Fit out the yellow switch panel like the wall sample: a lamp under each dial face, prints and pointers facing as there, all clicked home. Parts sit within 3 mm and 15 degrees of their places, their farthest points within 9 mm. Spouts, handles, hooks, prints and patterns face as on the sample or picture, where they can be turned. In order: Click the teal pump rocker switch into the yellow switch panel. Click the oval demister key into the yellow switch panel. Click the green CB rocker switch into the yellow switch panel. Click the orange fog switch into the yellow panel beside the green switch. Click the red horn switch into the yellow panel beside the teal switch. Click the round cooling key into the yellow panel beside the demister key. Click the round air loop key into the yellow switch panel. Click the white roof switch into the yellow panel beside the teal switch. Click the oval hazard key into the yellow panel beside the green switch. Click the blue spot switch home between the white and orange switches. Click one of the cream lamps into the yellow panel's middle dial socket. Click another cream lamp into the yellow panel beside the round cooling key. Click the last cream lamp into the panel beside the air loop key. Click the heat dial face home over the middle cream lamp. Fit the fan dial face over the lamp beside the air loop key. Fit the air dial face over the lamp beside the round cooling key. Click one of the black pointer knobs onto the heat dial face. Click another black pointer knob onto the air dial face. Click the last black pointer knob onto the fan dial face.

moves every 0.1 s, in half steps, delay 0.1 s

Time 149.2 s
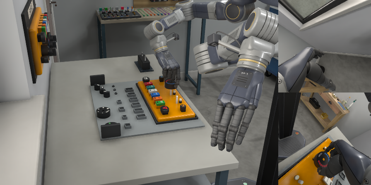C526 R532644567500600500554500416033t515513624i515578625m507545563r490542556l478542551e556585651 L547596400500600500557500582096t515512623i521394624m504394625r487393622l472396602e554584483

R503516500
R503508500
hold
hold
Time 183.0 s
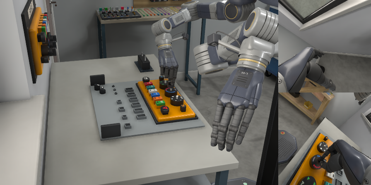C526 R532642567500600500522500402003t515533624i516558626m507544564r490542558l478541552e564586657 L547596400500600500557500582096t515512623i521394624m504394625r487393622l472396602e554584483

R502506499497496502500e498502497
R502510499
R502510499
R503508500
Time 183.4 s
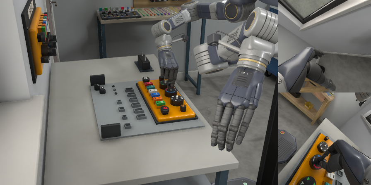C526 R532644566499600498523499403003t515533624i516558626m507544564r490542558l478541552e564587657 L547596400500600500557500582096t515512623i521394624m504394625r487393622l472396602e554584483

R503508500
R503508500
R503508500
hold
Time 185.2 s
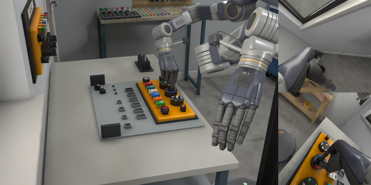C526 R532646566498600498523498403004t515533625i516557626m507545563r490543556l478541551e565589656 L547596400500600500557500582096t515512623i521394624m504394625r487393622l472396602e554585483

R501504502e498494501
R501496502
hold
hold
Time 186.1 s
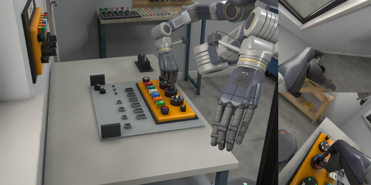C526 R532646566499600498523499403003t515533625i516558626m507545563r490543556l478541551e564588656 L547596400500600500557500582096t515512623i521394624m504394625r487393622l472396602e554584483

R503498500t500491500i499512500m500498509r500498508l500498504
R502486499t500489500i499513500m500499505r500499505l501498506
R497472502t500490500
R477464509500508500500t500496500i500503500m499500502r500500502l501500504
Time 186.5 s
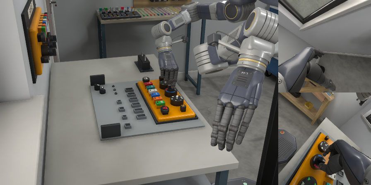C526 R532644566499600498523499403017t515525624i515569626m507544570r490541563l479539557e564588656 L547596400500600500557500582096t515512623i521394624m504394625r487393622l472396602e554584483

R452464515499516498500m499499503r500500502l500500502
R428478523500520500500m500500503r500500502e485484493
R414492528502524499500m500500502e480486490
R406498531502526499500e481496487
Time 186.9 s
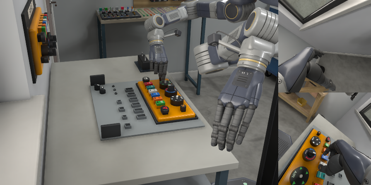C526 R519638571499600499511499401020t515522624i515571626m506543573r490541565l479539560e563585656 L547596400500600500557500582096t515512623i521394624m504394625r487393622l472396602e554584483

R406500531500528500500e477500482
R408500530501528502500e477498482
R408498530501526502500e471496477
R408498530501526502500e468494474
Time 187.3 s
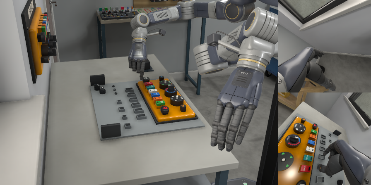C526 R498638577500600499490499401020t515522624i515571626m506543574r490541566l479539560e558584653 L547596400500600500557500582096t515512623i521394624m504394625r487393622l472396602e554584483

R408498530501528502500e465496469
R408498530501528502500e465498466
R408498530501526502500e463498460
R408498530501526502500e457496452
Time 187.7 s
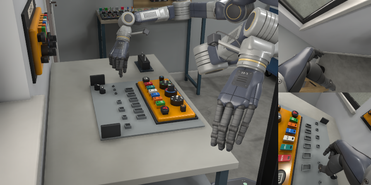C526 R477638584500600500469500405020t515522624i515571626m506543574r490541566l479539560e551583646 L547596400500600500557500582096t515512623i521394624m504394625r487393622l472396602e554584483

R408500530501528502500e458496446
R408508530501528502500e454498434
R414518528501524502500e454502420
R435540520501518502500
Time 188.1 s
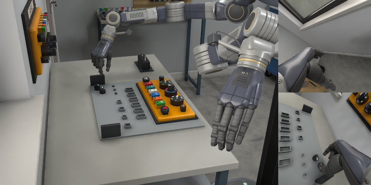C526 R455640591500600500450500413020t515522624i515571626m506543574r490541566l479539560e542582635 L547596400500600500557500582096t515512623i521394624m504394625r487393622l472396602e554584483

R462560513501512502500
R485556506
R498538501501502502500
R504516499
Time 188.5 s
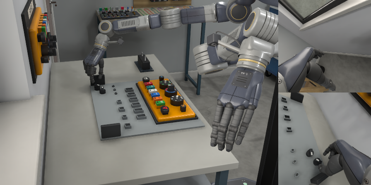C526 R447651594500600500444500417020t515522624i515571626m506543574r490541566l479539560e535586619 L547596400500600500557500582096t515512623i521394624m504394625r487393622l472396602e554584483

hold
R506498501
hold
hold
hold
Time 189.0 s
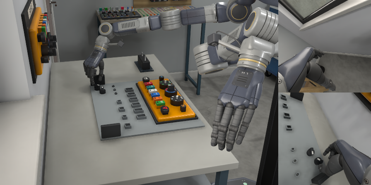C526 R447652594500600500444500417020t515522624i515571626m506543574r490541566l479539560e535587618 L547596400500600500557500582096t515512623i521394624m504394625r487393622l472396602e554584483

R506496498
R509496499
R507496500
hold
hold
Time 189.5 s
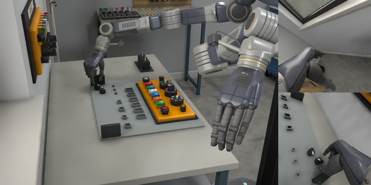C526 R448652594500600500444500417020t515522624i515571626m506543574r490541566l479539560e536587620 L547596400500600500557500582096t515512623i521394624m504394625r487393622l472396602e554584483

R503510498t500504500i500494500
R504522499500502500500t500505500i500493500
R504524499t500505500i500493499
R504518499t500504500i500493499
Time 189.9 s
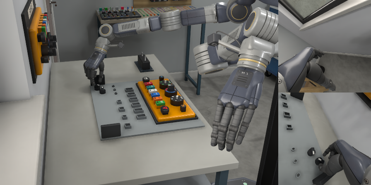C526 R448655594500600500443500418014t515525624i515566626m506543574r490541566l479539560e535589618 L547596400500600500557500582096t515512623i521394624m504394625r487393622l472396602e554584483

R506510498t500504500i501494500
Rt500504500
Rt500504500i501495500
Rt500504500i500494500
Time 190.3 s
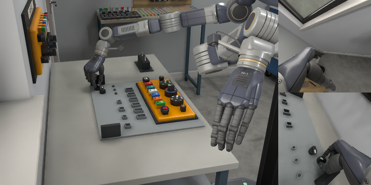C526 R448658594500600500443500418006t515530624i516559626m506543574r490541566l479539560e535590615 L547596400500600500557500582096t515512623i521394624m504394625r487393622l472396602e554584483

Rt500505500i500496500
Rt500505499i500495498
Rt501510497i502490496m500500497r500500498l501501498
R504496499t502514495i503485494r500500497l501500497
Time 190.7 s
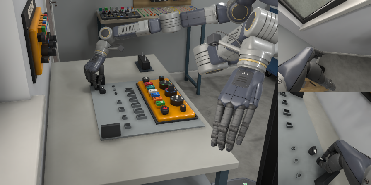C526 R448658593500600500443500418003t515533625i516557626m506543574r490541566l479539560e535590615 L547596400500600500557500582096t515512623i521394624m504394625r487393622l472396602e554584483

R506484498t501514495m500500497r500500497l501500497
R509470499500502500500t501511496i502487495m500500497r500500497l501500497
R516458501500510500500t500507498i500492497m500500497r500500497
R523452498498516501500t500506498i500493497m500500497r500500497l500500498e526482576
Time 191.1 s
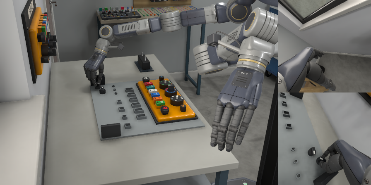C526 R448655593500600500442500418003t515533624i517557626m506543570r490540562l479539556e536589619 L547596400500600500557500582096t515512623i521394624m504394625r487393622l472396602e554584483

R526452498498518501500m500500497r500501497l500500498e527472567
R535458497500524500500m500500497l500501498
R545464494500536500500t500507498i501492497
R554468493499542498500t501509498i502491497m500501498r500501499l500501499
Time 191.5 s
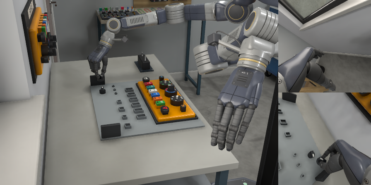C526 R453645593499600501431500428004t515532624i516557625m506544566r490541559l479540553e543583636 L547596400500600500557500582096t515512623i521394624m504394625r487393622l472396602e554584483

R559476492499544498500t501511497i502489496m500501498r500501498l500501499
R560484491499546498500t501512497i502488496m500501498l500501499e522424526
R560490491499546498500t501514496i502486495r499501499l500501499e518422514
R563494491499548498500m500500499r499501499l500501499e514452509
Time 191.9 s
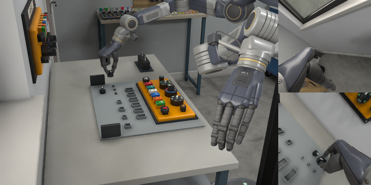C526 R465640592500600501411500455004t515532624i516557626m506545564r490542557l479541552e551569647 L547595400500600500557500582096t515512623i521394624m504394625r487393622l472396602e554584483

R565498490499552498500i502485494e515492514
R564498493499554498500e511508512
R570498494499560498500
R578498492500568500500
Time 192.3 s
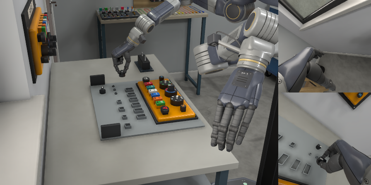C526 R479639591500600500400500491004t515532624i516557626m506545563r490543556l478542551e555563650 L547596400500600500557500582096t515512623i521394624m504394625r487393622l472396602e554585483

R585498490500570500500
R587500491500572500500e470508472
R586500492500572500500e463510463
R586500492500572497500e460510455
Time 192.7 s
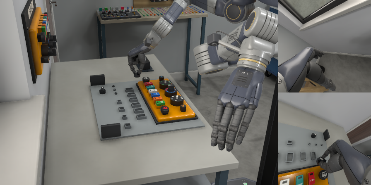C526 R497639589499600499410500543004t515532624i516557626m506545563r490543556l478542551e551564647 L547596400500600500557500582096t515512623i521394624m504394625r487393622l472396602e554584483

R587500491500572497500e459514451
R587500491500572497500e461514447
R585502490500568497500e465492449
R578504492502562496500e469474448
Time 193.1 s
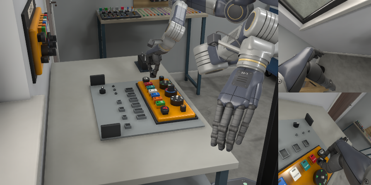C526 R515639587498600499445500583004t515532624i516557626m506545563r490543556l478542551e544567638 L547596400500600500557500582096t515512623i521394624m504394625r487393622l472396602e554584483

R555510494502546496500e478472459
R532518496500528497500e486480471
R516514498t501512496i502487495e493488483
R507504500499504498500t501508498i502491497m500500499e497496490
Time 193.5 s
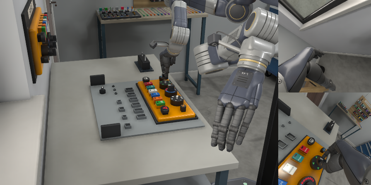C526 R527641586499600500476499597004t515532624i516557626m506545563r490543556l478542551e539561629 L547596400500600500557500582096t515512623i521394624m504394625r487393622l472396602e554584483

R503500500t500506498i501493498m501500500
Rm500500501r500500501l501499501
hold
Rm500500502
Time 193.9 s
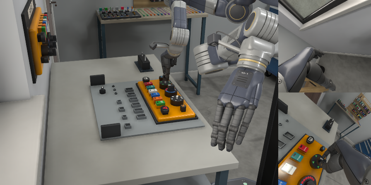C526 R528642586499600500478500598004t515532624i516558626m507545563r490543556l478542551e539561629 L547596400500600500557500582096t515512623i521394624m504394625r487393622l472396602e554584483

hold
R501502502
hold
R501500502
hold
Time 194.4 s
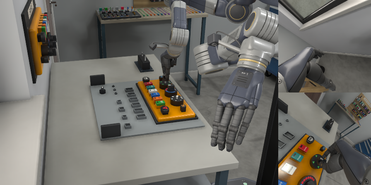C526 R528642586500600500478500598004t515532624i516558626m507545565r490543557l479541552e539561629 L547596400500600500557500582096t515512623i521394624m504394625r487393622l472396602e554584483

hold
R500500503503500500500
R499502506506500501500
R501506504
R503508500
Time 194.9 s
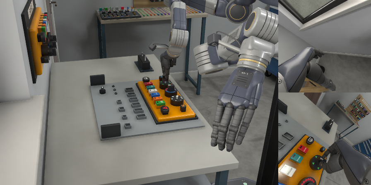C526 R527643587499600502478498598004t515532624i516558626m507545565r490543557l479541552e538561628 L547596400500600500557500582096t515512623i521394624m504394625r487393622l472396602e554584483

R503508500
R503508500
R503510500
R501508502
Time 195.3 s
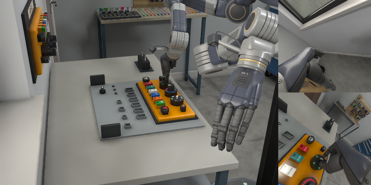C526 R527645587499600502478498598004t515532624i516558626m507545565r490543557l479541552e538562628 L547596400500600500557500582096t515512623i521394624m504394625r487393622l472396602e554584483

R501504502
hold
Rt501508498i501492497
Rt501509498i502490497m500500499
Rt501512496i502487495l500500499
R503504500t502515495i503485494m500500498r500500499l500501499
R502510499t502517495i503483493
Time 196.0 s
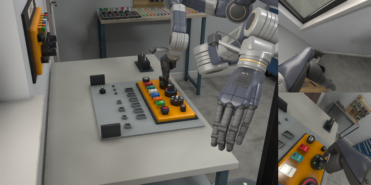C526 R527646587499600502478498598004t515532624i516557626m507545564r490543557l478541552e538563628 L547596400500600500557500582096t515512623i521394624m504394625r487393622l472396602e554584483

R502516499
R503522500
R503528500
R501534502
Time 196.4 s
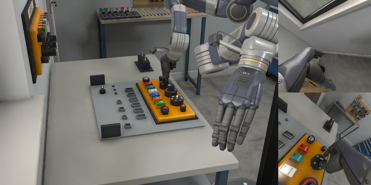C526 R527646587498600503478497598004t515532624i516557626m507545563r490543556l478542551e538564627 L548596400500600500557500582096t515512623i521394624m504394625r487393622l472396602e554584483

R501534502
R501532502
R501522502
R501510502e498500494
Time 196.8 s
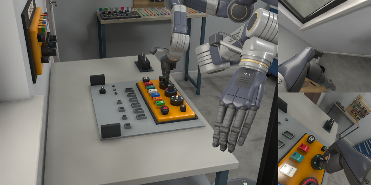C526 R527646587498600503478497598004t515532624i516558626m507545563r490543556l478542551e538564627 L548596399500600500557500582096t515512623i521394624m504394625r487393622l472396602e554585483

R501502502
R503496500
R503494500
hold
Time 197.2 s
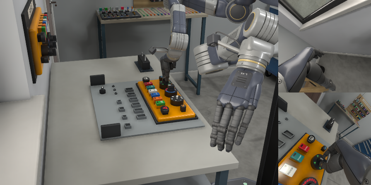C526 R527646587500600502478498598004t515533624i516558626m507545563r490543556l478542551e538563627 L547596400500600500557500582096t515512623i521394624m504394625r487393622l472396602e554585483

hold
hold
hold
R501500502t502516495i503484494
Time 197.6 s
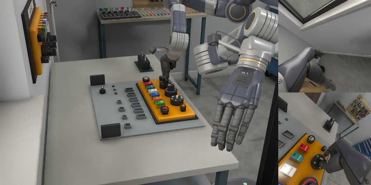C526 R527646587499600502478498598004t515532624i516557626m507545563r490543556l478542551e538563627 L547596400500600500557500582096t515512623i521394624m504394625r487393622l472396602e554584483

R501504502t501507497i501493497m499499503r500499502l500499501
Rt500496499i499507499m499499504r500499504l501499504
R500500500t500491500i499513500m500500507r500498508l501498505
R500486500t500490501i499514501m500500505l500499503
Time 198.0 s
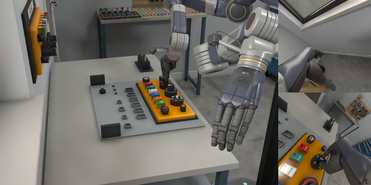C526 R527646587499600502478498598006t515531623i516560625m506544567r490541559l478541554e538563627 L547596400500600500557500582096t515512623i521394624m504394625r487393622l472396602e554584483

R496472501500496500500t500491501i499508501r500499505l500500502
R470464500502482499500t500497500i500502500m500500502l500500502
R442464498499468498500m500500502e511462505
R419478497499454498500t500501500m500500502l500500502e513464511
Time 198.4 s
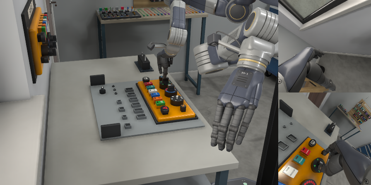C526 R522640587500600503469497595021t515522624i515571626m506544571r490540566l478540557e539560628 L547596400500600500557500582096t515512623i521394624m504394625r487393622l472396602e554584483

R404494498499446498500m500500502e511480512
R399500497498444501500e511490515
R396498497498444501500l501499501e509494513
R397498498498444501500m500500501e509500516
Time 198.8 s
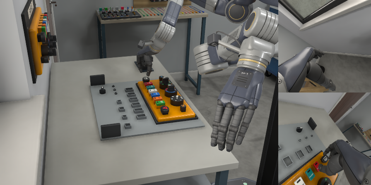C526 R501639586500600502434499575020t515523624i515571626m506544573r490540566l478540559e541554631 L547596400500600500557500582096t515512623i521394624m504394625r487393622l472396602e554584483

R399500497498444501500e506508515
R399500497498444501500e503514510
R398502496498442501500e498518504
R400510496498444501500
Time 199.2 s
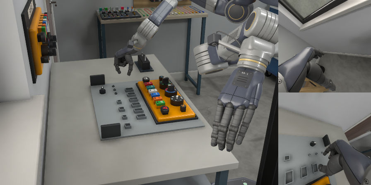C526 R477638585501600501409500541020t515523624i515571626m507544574r490540566l479539559e543555634 L547596400500600500557500582096t515512623i521394624m504394625r487393622l472396602e554584483

R405522495498446501500
R420542496497456502500
R442556498497468502500e481562481
R470552500498482501500e487544482
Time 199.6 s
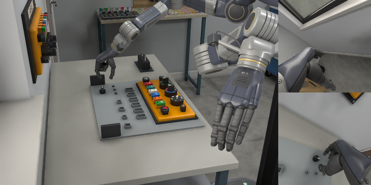C526 R458645585501600501400500505020t515523624i515571626m507544574r490540566l479539559e541564633 L547596400500600500557500582096t515512623i521394624m504394625r487393622l472396602e554584483

R492540499498492501500e492532489
R502522499e497518492
Re496508495
hold
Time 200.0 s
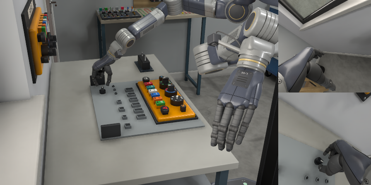C526 R455652585500600500400500499020t515523624i515571626m507544574r490540566l479539560e539571631 L547596400500600500557500582096t515512623i521394624m504394625r487393622l472396602e554584483

hold
R502512499t500504500i500495500
R502522499t500505500
R502524499t500505500i500494500
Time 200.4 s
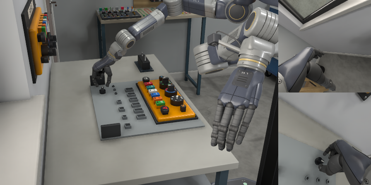C526 R455654584500600500400500499016t515525624i515569626m507544574r490540566l479539560e539572631 L547596400500600500557500582096t515512623i521394624m504394625r487393622l472396602e554584483

R503522498t500504500i500494500
R503512500t500504500i500494500
R503502500t500504500i500494500
Rt500504500i501494500
